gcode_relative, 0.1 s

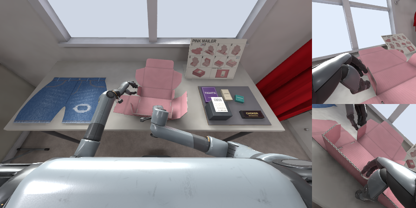R 415 1 21, -7 0 -100, 100 2 -7, 53, tips 17 12 124, 27 81 125, 6 82 125, -16 81 121. L 605 152 77, 32 -60 -73, -85 16 -50, 22, tips 17 -27 123, 25 -66 125, 6 -66 124, -14 -67 121. Base. Camera 115 0 669, 53 0 -85, 0 -100 0

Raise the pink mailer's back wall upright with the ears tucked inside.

T1 G91 G1 X0.0 Y0.0 Z0.0 A0.0 B0.0 C0.0 S59.0
T2 G91 G1 X-1.8 Y-10.4 Z0.7 A2.3 B-0.4 C1.5 S22.1
